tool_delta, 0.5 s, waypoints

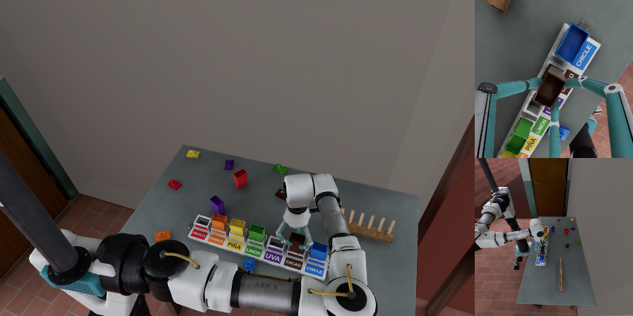R 116 1030 622, 3 100 2, -40 3 -92, 33, tips 0 -28 199, 19 10 198, -16 11 198. Base. Camera 1131, -6 70 71, 100 8 0

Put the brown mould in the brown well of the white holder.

R500501524500500500484t500513497i499492499m504489497 B500501500
